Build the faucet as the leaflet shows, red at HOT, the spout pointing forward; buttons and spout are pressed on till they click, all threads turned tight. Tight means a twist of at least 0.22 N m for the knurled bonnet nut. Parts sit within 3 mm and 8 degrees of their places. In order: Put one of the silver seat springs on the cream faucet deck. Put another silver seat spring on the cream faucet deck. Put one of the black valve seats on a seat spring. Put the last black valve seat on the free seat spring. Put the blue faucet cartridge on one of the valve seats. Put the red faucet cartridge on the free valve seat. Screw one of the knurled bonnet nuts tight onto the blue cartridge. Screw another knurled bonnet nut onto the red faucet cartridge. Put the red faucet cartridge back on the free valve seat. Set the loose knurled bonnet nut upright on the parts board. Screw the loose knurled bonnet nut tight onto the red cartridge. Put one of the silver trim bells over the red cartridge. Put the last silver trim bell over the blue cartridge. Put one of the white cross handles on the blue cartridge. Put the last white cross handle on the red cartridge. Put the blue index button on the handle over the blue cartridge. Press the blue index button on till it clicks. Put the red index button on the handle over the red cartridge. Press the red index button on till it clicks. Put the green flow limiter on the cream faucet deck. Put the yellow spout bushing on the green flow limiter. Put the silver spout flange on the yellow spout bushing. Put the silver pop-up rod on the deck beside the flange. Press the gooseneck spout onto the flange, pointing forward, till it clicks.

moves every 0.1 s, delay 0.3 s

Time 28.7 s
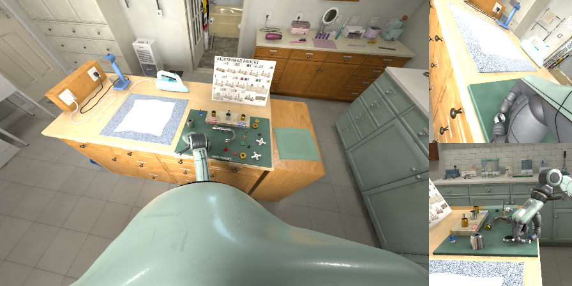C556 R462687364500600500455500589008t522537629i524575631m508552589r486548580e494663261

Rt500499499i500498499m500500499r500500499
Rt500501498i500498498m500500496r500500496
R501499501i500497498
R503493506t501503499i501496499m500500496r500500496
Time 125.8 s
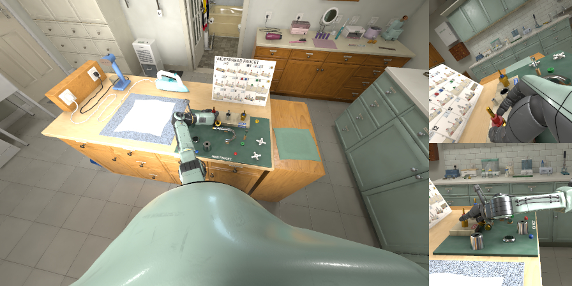C556 R497669425533544583592502462015t520533649i521578651m508554576r486552568e476642306

R503490489484496502500m499500507r501499506
R504493490483496502500t500499500m500500503r500500504
R505494491483496502500m500500503r500500503
R506495491483496502500m500500502
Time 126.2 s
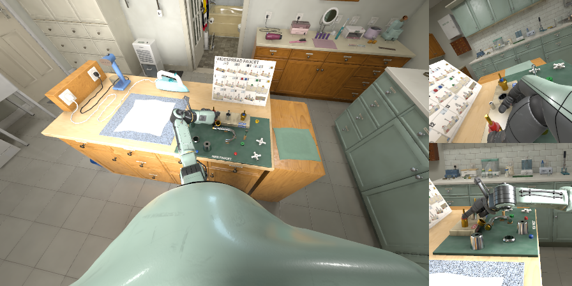C556 R497664420529558576594498466030t519523649i519589650m508554583r487548576e477644303

R506497492483496502500
R506498492482496502500
R506499493482495503500m500499502
R506500494483495503500
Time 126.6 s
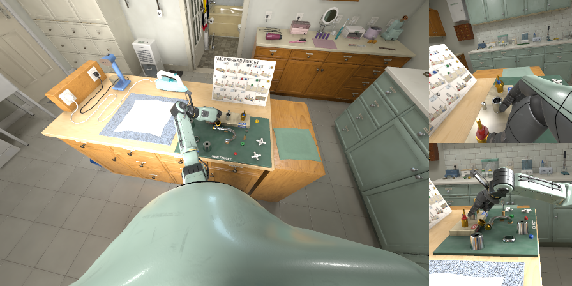C556 R499663415522577560596493473030t519522649i519590650m508553587r487548579e479643305

R507502494483496502500
R506503495483496502500
R506505496482496502500
R505507497483496502500
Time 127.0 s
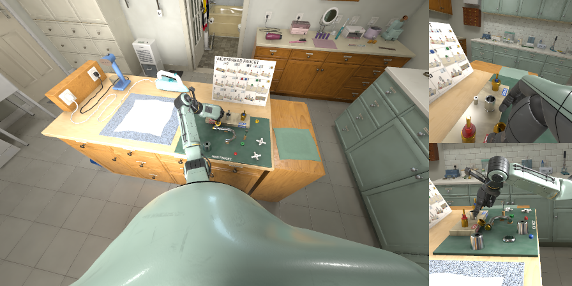C556 R501663411515591539598491483030t519522649i519590650m508552589r487548579e481639310

R504509499484496502500
R504510500486496502500
R503508500490497501500
R501507500494498501500
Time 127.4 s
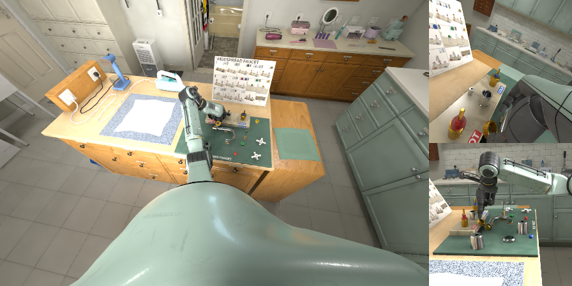C556 R503666408511598515599491491030t519522649i519590650m508552589r487548579e482633317

R500505501497499501500
R500503501499500500500
R500501500
hold
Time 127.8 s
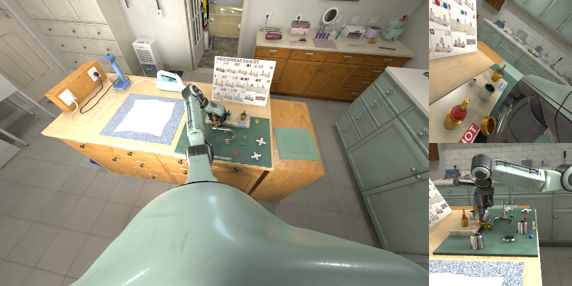C556 R504670408508600501600492497030t519522649i519590650m508552589r487548579e483630320

hold
R501501501500502502500
R501503503500505503500
R502506503501505503500
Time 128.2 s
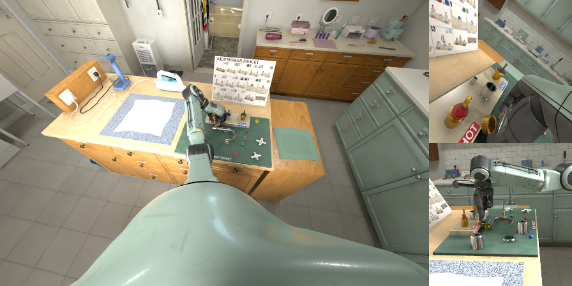C556 R504670408509600501600491496030t519522649i519590650m508552589r487548579e483630320

R502510502501504502500
R500513500
R499512500
R500508500
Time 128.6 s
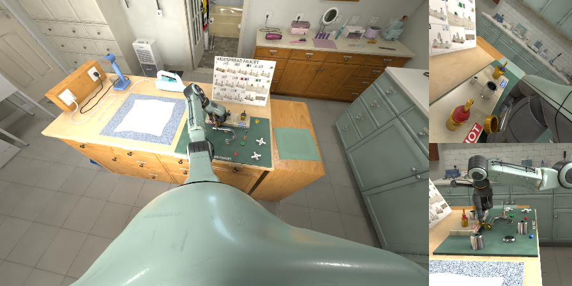C556 R505673409505600501599495490030t519522649i519590650m508552589r487548579e484627322

hold
hold
R500500500
Rt500502500i500499500
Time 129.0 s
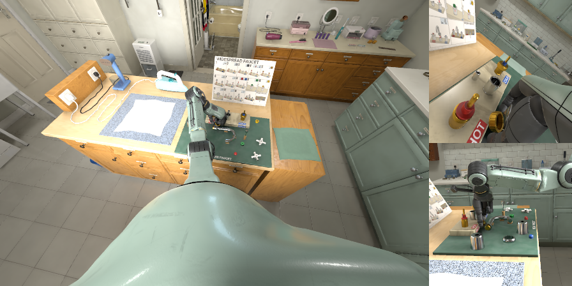C556 R505677409505600501599495489030t519522649i519590650m508552589r487548579e484628322

Rt500506500i500496500
hold
Rt500505500i500496500
Rt500504500i500496500
Rt500504500i500496500
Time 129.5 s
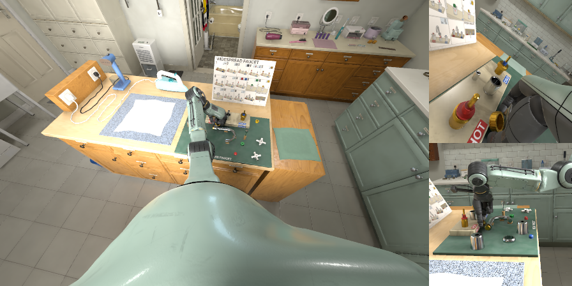C556 R505677409505600501599496489024t519527649i519587650m508552589r487548579e484628322

Rt500504500i500496500
Rt500501500i500499500
Rt501505499i501495499m500500499r500500499
Rt501510497i502490498m500500496r500500496
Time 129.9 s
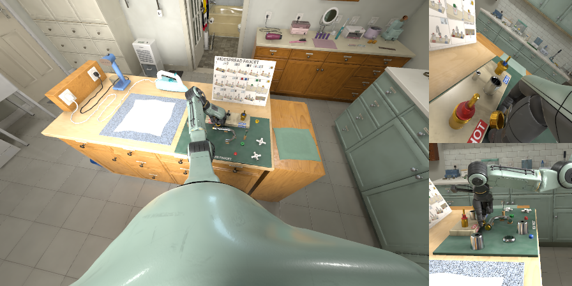C556 R505677409505600501599496489019t519530649i520585650m508552589r487548579e484628322

Rt501513497i502487497
Rm500500496r500500496
Ri501487497m500500496r500500497
R500498500m500500496r500500497
R500496500m500500496r500500497
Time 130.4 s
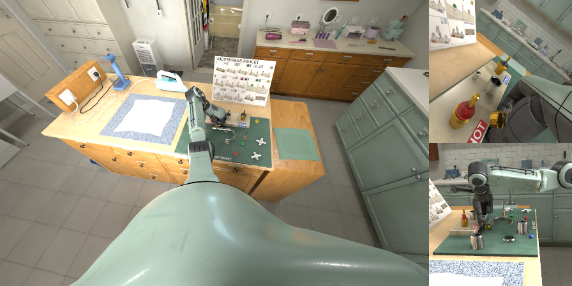C556 R505677409505600501599496489017t520532648i520584650m508552586r487548576e484628322

R500489500m500500496r500501497
R500483498501500500500
R501483493506501500500m500500496r500501497
R502487486511501499500
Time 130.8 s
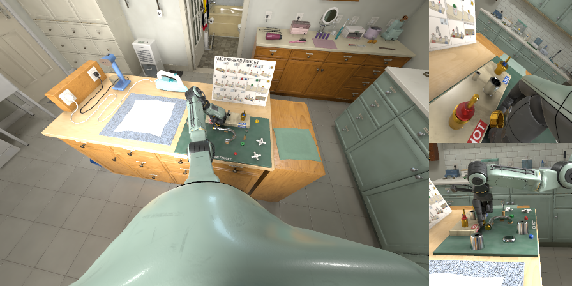C556 R505676409505600501599496489017t520532649i520583650m508552581r487549572e484627322

R502491480513502499500
R503495475514502498500m500502499r500501498
R504498472514502498500
R505500468516502498500
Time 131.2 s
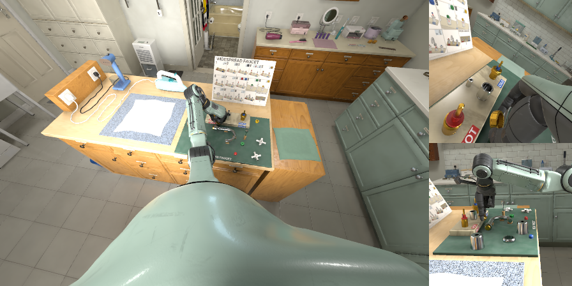C556 R505669405505599513599496488018t520532649i520583650m508552577r487550569e485637313

R505502465517502498500
R505504462517503498500
R505506462517503497500
R505508463517503497500
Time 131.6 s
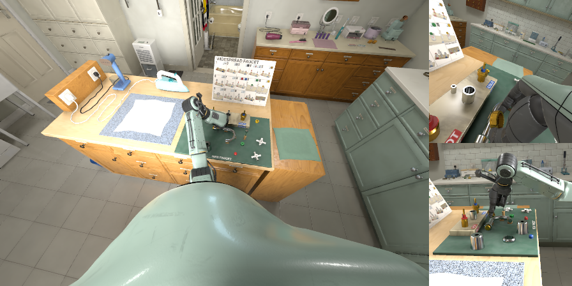C556 R507668393508593536599497484018t520532649i520583650m508554576r487551567e487652293

R505510464518503497500
R505512465518502497500
R505515467517502497500
R504518471516503497500
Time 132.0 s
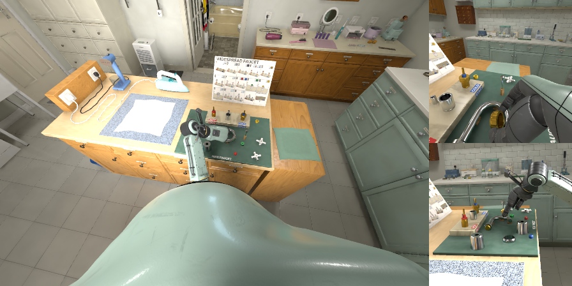C556 R510670378513580559598499479018t520532649i520583650m508554576r487551567e491662267

R503519478514502497500
R502516487510501497500
R500513493506501498500
R500508498
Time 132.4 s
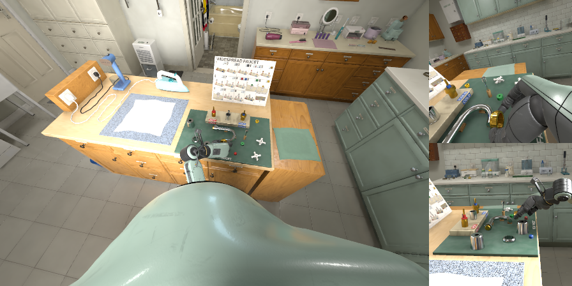C556 R512676365519561577597500476018t520532649i520583650m508554576r487551567e497665245

R500504500
R500501500
hold
hold
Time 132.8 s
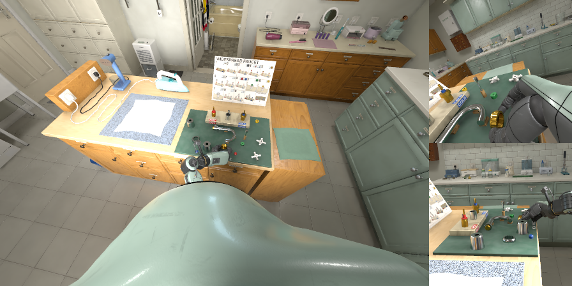C556 R512680362521555581597500475018t520532649i520583650m508554576r487551567e498665241

R500501500
R500503500i502489498r499501500
R500503500
R500501499498500501500t501511498
R500500498497500501500t501510498i501489498
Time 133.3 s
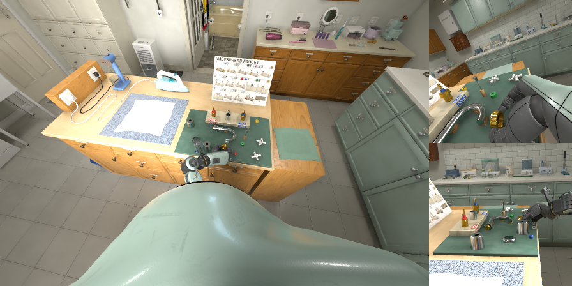C556 R512681362521555581597500475018t520532649i520583650m508554576r487551567e498665241

R499500497496500501500i501490498
R499500497496500501500
R499500497496500501500
R499501497496500501500
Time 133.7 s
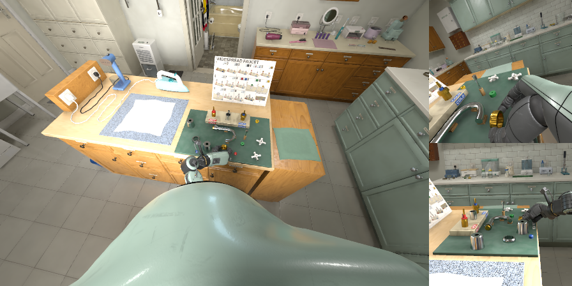C556 R512681362520557579597500475018t521532649i520584650m508554576r486552567e498665241

R499501497495500501500
R499501498495500501500t499509498
R499501498496500501500
R499501498496500501500
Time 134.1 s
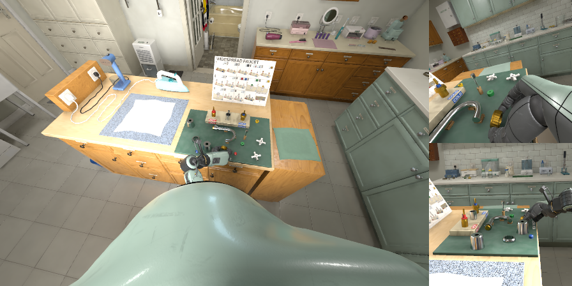C556 R512682360520562576597500475018t521532649i520584650m508554576r486552567e497665242

R499501498496500501500
R499502499496500501500
R499502499496500502500
R500502499495500501500
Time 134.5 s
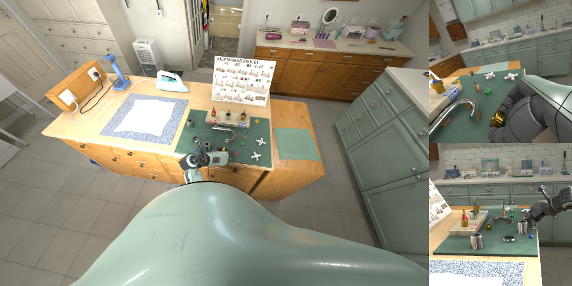C556 R511682359519567571597500475018t521532649i520584650m508554576r486552567e497665243

R500502499496500501500
hold
R500501500499500500500
R500501500499500500500
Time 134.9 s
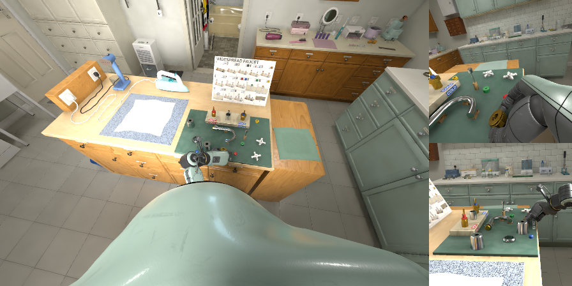C556 R511683358518572567597500475018t520532649i520584650m508554576r486552567e496665245

hold
Rt499507499i501492499
Rt499502500i500497500
R500502500t500499500i500501500
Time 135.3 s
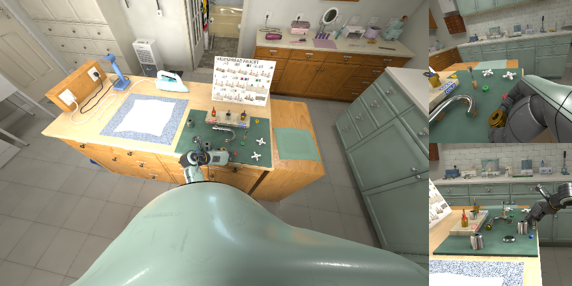C556 R511683358517573566597500475018t521532649i520584650m508554576r486552567e496665245

hold
Rt500499500i500501500
Rt500499500i500502500
Rt499496500i499504500
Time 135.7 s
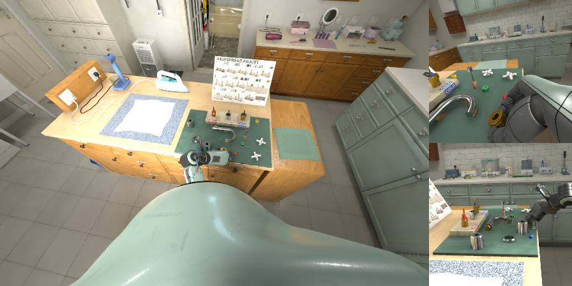C556 R511683358517573566597500475020t522531649i520584650m508554576r486552567e496665245

Rt498490500i499509500m500499504r500499503
Rt498489500i499510500m500500507r500499506
Rt497489499i499511500m500500507r501499506
Rt497491499i499509500m500500507r501499507
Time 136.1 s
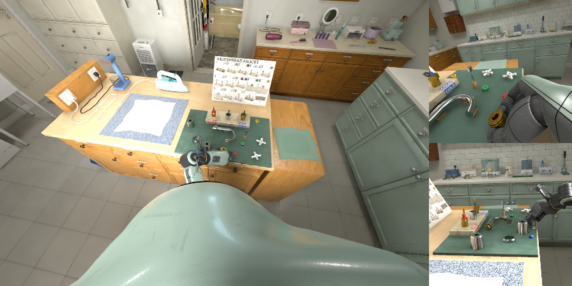C556 R511683358517573566597500475023t522528649i520586649m508554577r486551568e496665245

Rt496494500i498507500m500499506r500499506
Rt498498501i499503501m500499506r500498506
Rt499505500i500497500m500499503r500499503
R500502499t500519498i502482498m500500499r500500499
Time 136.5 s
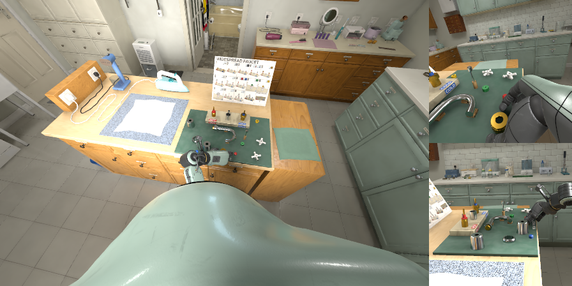C556 R511683358517573566597500475036t521519648i520594649m508553586r487550576e496665245

Rt502533493i504468493m500500496r500500496
Rt502537490i505464490
R501496500499499500500t501525493i503478494m500500496r500500497
R501491500498497500500t500519495i502484496m500500496r500500497
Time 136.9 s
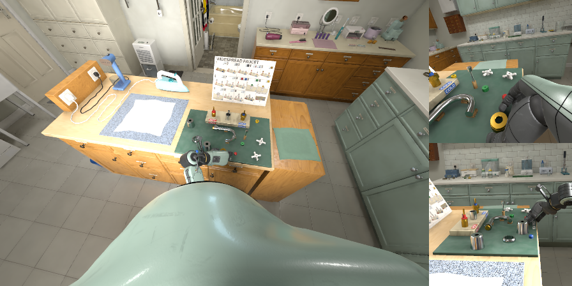C556 R511683358517573566597500475018t522530648i521582649m508553587r486549577e497665245

R501488501495493501500t500511498i500491498r500500497
R502490501492490502500t501502500i499498500m500500496r500501497
R502491501490488501500t500495501i498505501m500500496r500501497
R502492501489486501500
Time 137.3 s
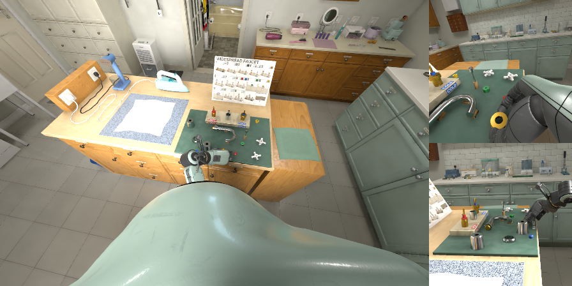C556 R511680358513576563598500481017t520531648i521582649m508553582r486549573e496665245

R502493502488486500500m500500502r500500501
R501495502488486500500t500498500i500501500m500498510r500498508
R501496502488486499500t500495500i500503500
R501496502488486498500t500495500i500504500m500500507r500499507
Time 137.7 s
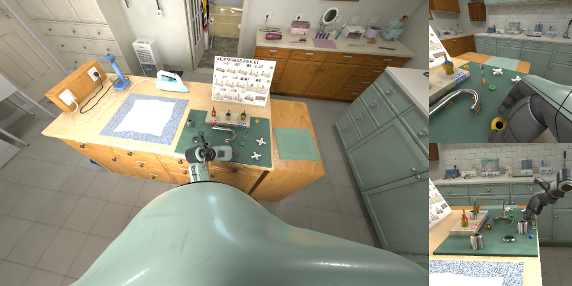C556 R511677358500586551600500501024t520527649i519587650m508553579r486550571e496665247

R501497502488486498500i500503500
R501498502489486497500
R500498502489486497500m500501501
R500498502489486496500
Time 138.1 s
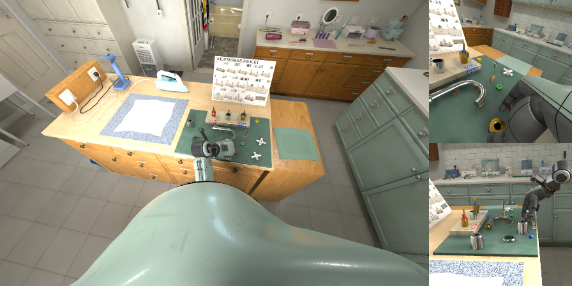C556 R511676358492594533597500522030t520523649i519591650m508552589r486548580e496665253

R500499502489486495500
R499500502489486495500
R499500502490487495500
R500500502492489495500
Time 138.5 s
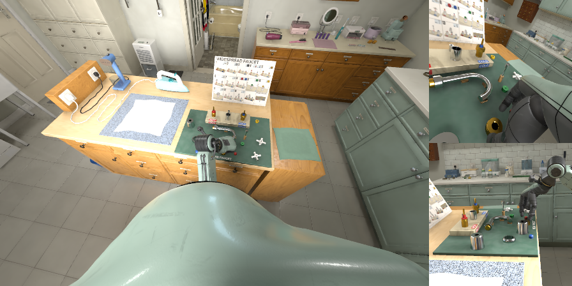C556 R512676358493599515590500543031t520522649i519591650m508552590r486548580e496664259

R500501501494492496500
R500501500497495498500
R500501500499497499500
hold
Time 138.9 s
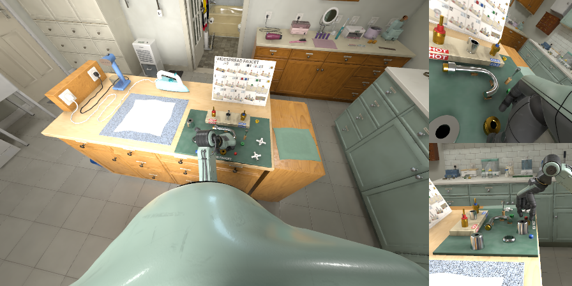C556 R512676358499600501582500558031t520522649i519591650m508552590r486548580e495663263

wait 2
Rt500496501i501505501m499500505
Rt500486502i503514502m498505525
Rt500474501i506526501m498531550
Rt500471498i508524499m499560553
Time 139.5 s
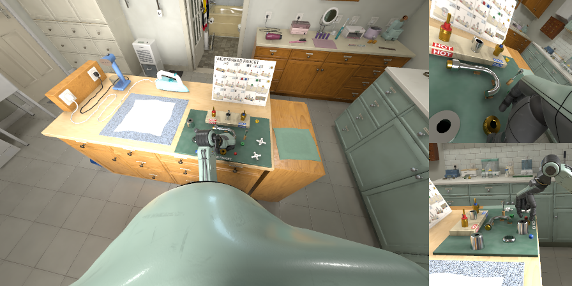C556 R512676358500600500580500560031t520522649i519591650m508552590r486548580e495663262

Rt500478497i505517498m502561534
Ri506510498m502545511
Rm502522501
hold
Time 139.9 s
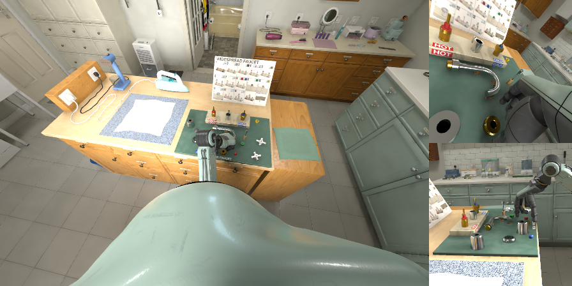C556 R512676358500600500580500560092t519494649i527617651m506592646r486548580e495663262

Rt500502500i500498500m500497499
Rt500505501i500494500m500491499
R499500500500499500500t500508501i500491500m500489500
Rt500510501i500491499m500490500
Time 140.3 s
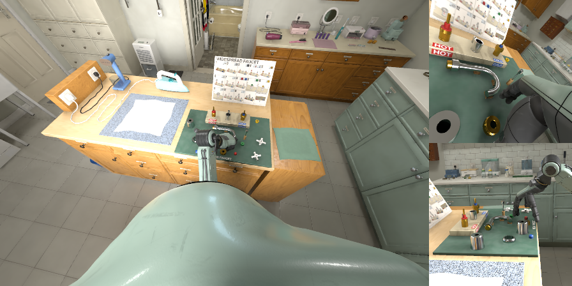C556 R512676358500600500580500560116t519487647i531625649m508625650r486548580e495663262

R500500500500499500500t500511500i500491499m500489500
R500500500500498500500t500511500i500490500m500489500
R500500500500498500500t500511500i500490500m500489500
R500500500500498500500t500511500i500489500m500489500
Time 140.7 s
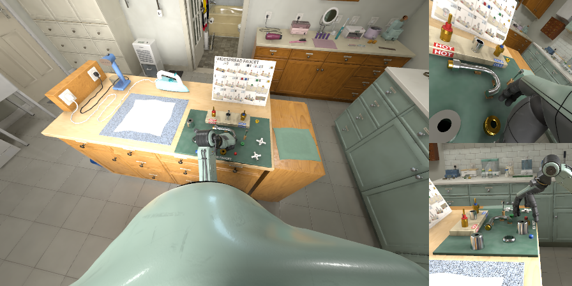C556 R511676358500600500580500561097t520497649i531613650m508612650r486548580e495663262

R500500500500498500500t500511500i500489500m500489500
R500500500500497500500t500511500i500489500m500489500
R500500500500497500500t500510500i500489500m500495500
R500500499500497500500t500509500i500495500m500495500
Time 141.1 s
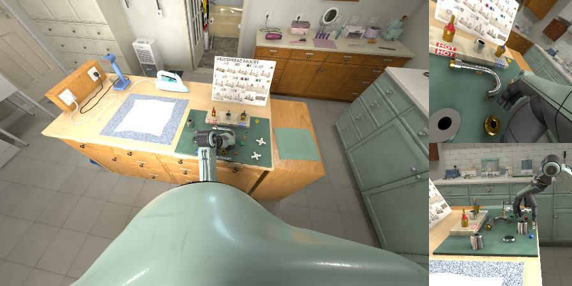C556 R511676358500600500578500563070t520510649i531600650m508598650r486548580e496663262

R500500500500497500500t500502500i500496500
R500500500500497500500t500503500
R500500500500497500500
R500500500500498500500t501514498i500493499m500494498r500501497
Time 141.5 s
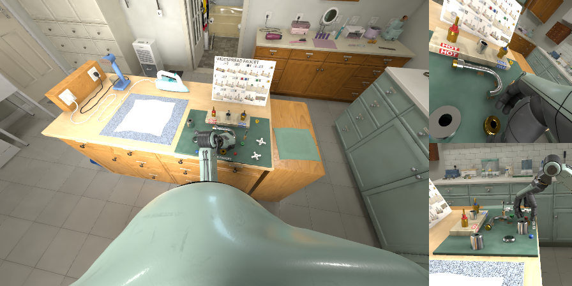C556 R511676358500600500575500567049t520522649i531589650m508589650r486548580e496664261

R500500500500498500500t500502500i501500500m500500501r500501500
R500500500500498500500i500501500m500501500
R500500499500498500500m500503501
R500500499500498500500
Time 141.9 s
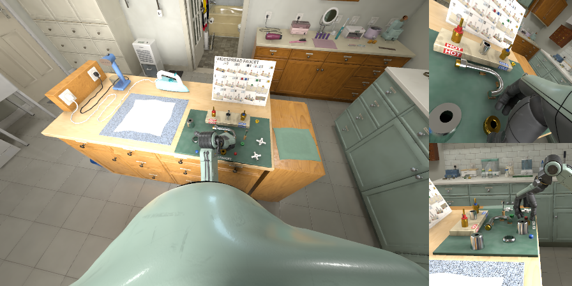C556 R511676358500600500572500570038t520529648i531585649m508585649r486549579e496664260

hold
R500500501500499500500
hold
R500500500500499500500
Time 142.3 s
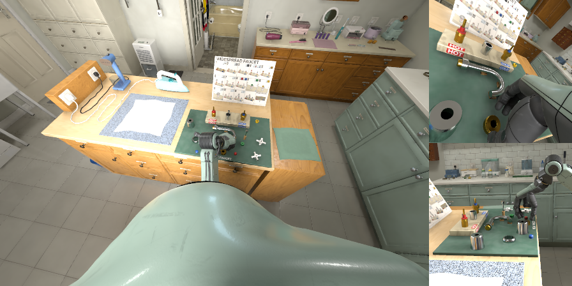C556 R511676358500600500570500572044t519525649i531587650m508588650r486549580e496664259

hold
R500502500
R500503500
hold
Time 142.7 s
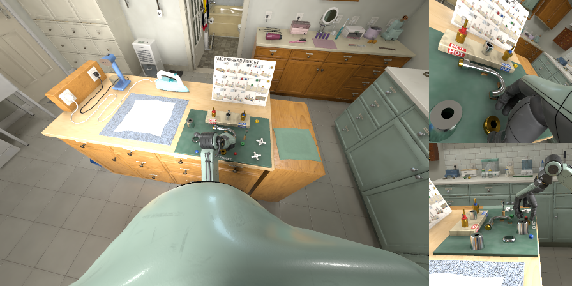C556 R511676358500600500569500573044t519525649i531587650m508588650r486549580e496664259

hold
hold
R500505500
R500511500
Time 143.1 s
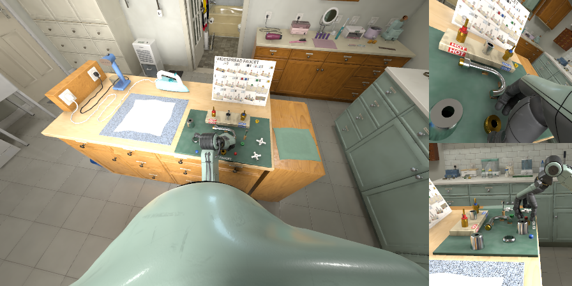C556 R511677358500600500569500573044t519525649i531587650m508588650r486549580e496664259

R500512500
R500510500
R500506500
R500502500
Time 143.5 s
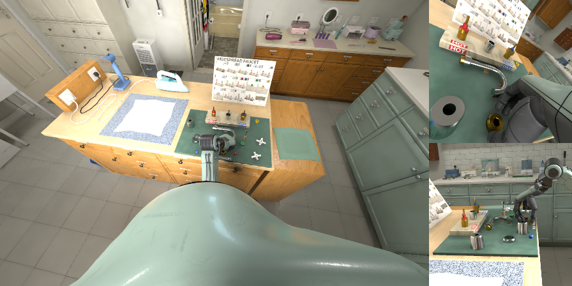C556 R511681358500600500569500573044t519525649i531587650m508588650r486549580e496664257

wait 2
Rt500503500i500499500m500498500
Rt500506500i500496500m500495500
hold
Rt500505500i500496500m500495500
Rt500499500i500496500m500495500
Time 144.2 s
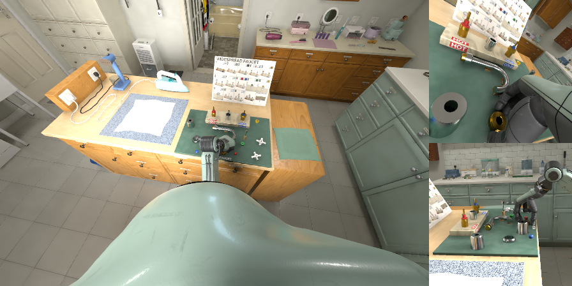C556 R511682358500600500569500573042t519526649i531587650m508587650r486549580e496664256

Rt500499500i500496500m499500500
Ri500496500m500501500
Rt500507499i500500499m500498499r500499499
Rt501514497i499497499m500494498r500500497
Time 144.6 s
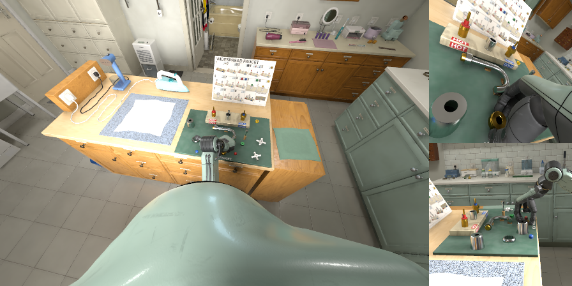C556 R511682358500600500569500573035t519528649i531582650m508581650r486549580e496664256

Rr500500496
R500499500t501513497i499495499m500494498
R500491502500499500500i500494499m500493498r500500497
R499482505500497500500t501513497i500493499r500500497
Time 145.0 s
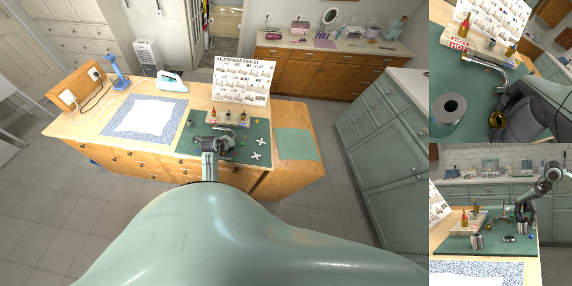C556 R511682358500600500569500573032t520531648i530582650m508582650r486549577e496664256

R497474514500495500500m500492498r500500497
R495469524500493500500t501514497r500501497
R493469534500491500500t501516496i499492498m500491497r500501497
R492473540500491500500t501518496i498491498r500501497
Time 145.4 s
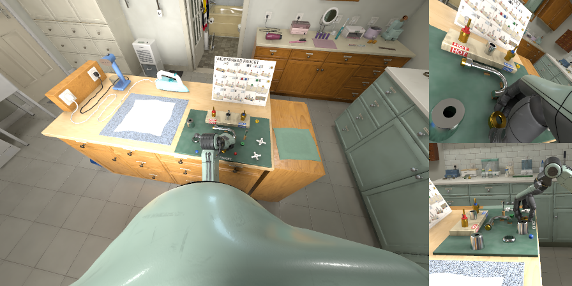C556 R511675361500600500565500576032t520531648i531582650m508581650r486549574e496663262

R492476543500491500500m499491497r500501497
R491478545500491500500r500501497
R491481546500491500500
R490484547501490500500
